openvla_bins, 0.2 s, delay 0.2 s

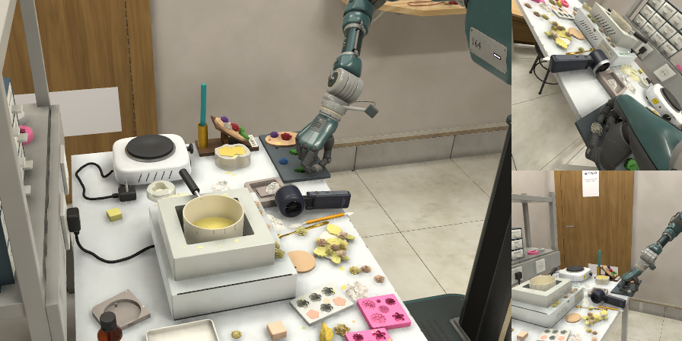R 151 0 1597, -2 86 51, -71 35 -61, 9, tips 18 29 106, 18 63 108, 6 44 69, -10 40 61, -21 40 56. Base. Camera 831, 2 -85 -52

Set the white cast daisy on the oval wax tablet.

128 119 123 128 128 128 0 128 128 128 128 128 128 128 128 128 127 129 127 128 128 128 128 128 128
